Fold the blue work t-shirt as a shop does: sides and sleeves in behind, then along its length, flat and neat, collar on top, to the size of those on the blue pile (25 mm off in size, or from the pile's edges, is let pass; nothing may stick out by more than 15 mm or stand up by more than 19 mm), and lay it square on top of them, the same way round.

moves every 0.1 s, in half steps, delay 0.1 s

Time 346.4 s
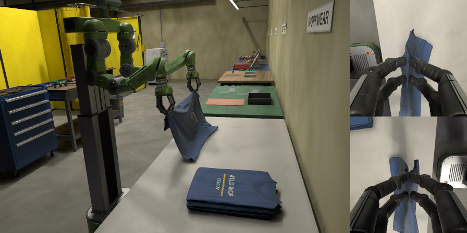C517 R485594588514599496405515529000t518492647i518508646m482508647r482493648e414563624 L531594729515599496593485468000t518506646i518490646m482490646r482506647e451562732

R469456499497500486500 L460458505495496489500
R465460499497500488500 L460460503495496489500
R465464499495500489500 L456462504495498489500
R463466500495500489500 L454466506495498489500
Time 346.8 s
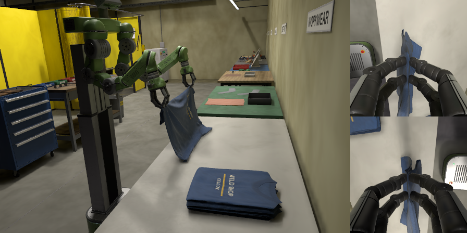C517 R479586587524597493407525528000t518492647i518508646m482508647r482493648e407563626 L523585729524597493592475470000t518506646i518490646m482490646r482506647e442562733

R462470502498498490500 L454470506496498491500
R462472502498498490500 L456474506496498491500
R464478502498500490500 L458478505496498493500
R468482503498500492500 L462482506499498494500
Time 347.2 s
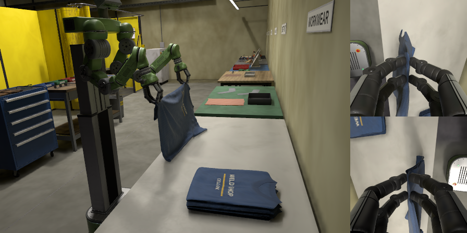C517 R471579587531594491409533527000t518492647i518507646m482508647r482493648e400563629 L514579731532594491590467473000t518506646i518490646m482490646r482506647e432564734

R474486504499500494500 L468484505499500494500
R478488503497500497500 L474488504497500497500
R484492501 L480492502498500498500
R488494501500500498500 L488496503500500498500
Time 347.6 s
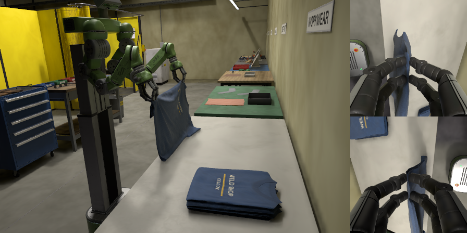C517 R466577588535593489411537526000t518492647i518507646m482508647r482493648e395564632 L508577731535593490589463474000t518506646i518490646m482490646r482506647e425565734

L494498501
hold
hold
hold
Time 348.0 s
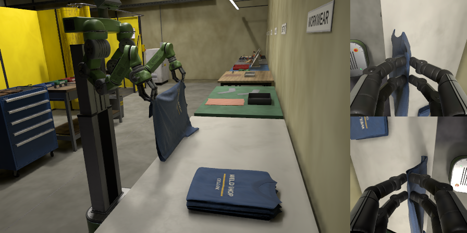C517 R465576588536593489411537527000t518492647i518507646m482508647r482493648e394564632 L507576731536593490589463474000t518506646i518490646m482490646r482506647e424565734

hold
hold
hold
hold
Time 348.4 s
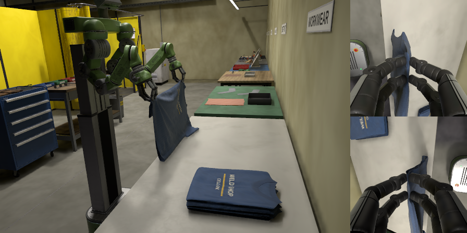C517 R465576588536593490411537527000t518492647i518507646m482508647r482493648e394564632 L507576731536593490589463474000t518506646i518490646m482490646r482506647e424565734

hold
B498500500
B488500500
B474500500
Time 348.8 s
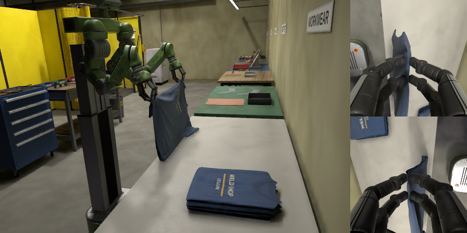C517 R465576588536593490411537527000t518492647i518507646m482508647r482493648e394564632 L507576732536593490589463474000t518506646i518490646m482490646r482506647e424565734

B463500501
B463500501
B473500500
hold
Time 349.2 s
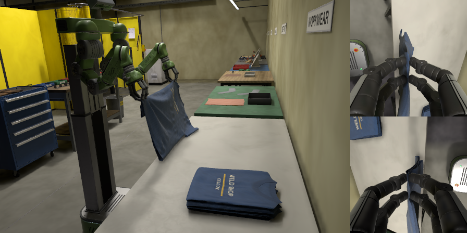C517 R450576592536593489411538526000t518492647i518507646m482508647r482493648e381564636 L492576736536593490589462474000t518506646i518490646m482490646r482506647e410565737

hold
hold
hold
hold
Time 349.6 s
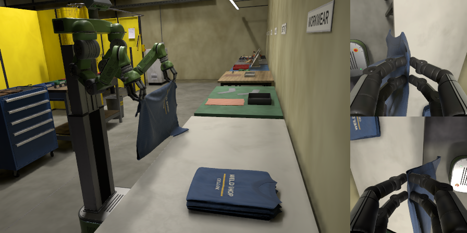C517 R451577592535593490411537527000t518492647i518507646m482508647r482493648e380564636 L493577735535593490589463474000t518506646i518490646m482490646r482506647e409565738

hold
L477490507
hold
hold
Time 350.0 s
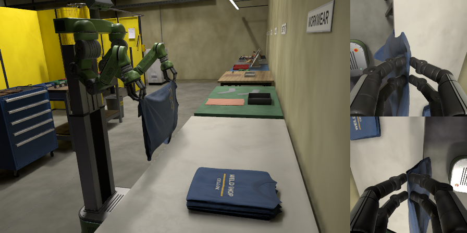C517 R449576592536593489411538526000t518492647i518507646m482508647r482493648e379564637 L491576736536593490589462474000t518506646i518490646m482490646r482506647e408565738

hold
hold
hold
hold
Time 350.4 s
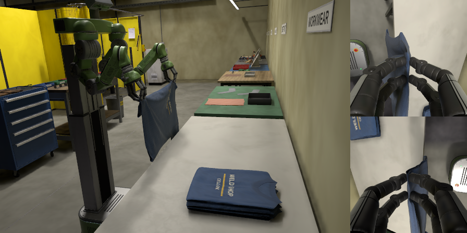C517 R451577592536593490411537526000t518492647i518507646m482508647r482493648e379564637 L493577736536593490589463474000t518506646i518490646m482490646r482506647e408565738

hold
hold
hold
R500500500 L500500500
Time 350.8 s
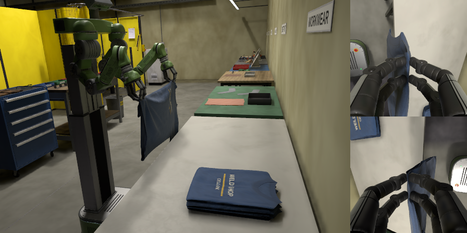C517 R450576592536593490411537526000t518492647i518507646m482508647r482493648e379564637 L492576736536593490589462474000t518506646i518490646m482490646r482506647e408565738

hold
hold
hold
hold
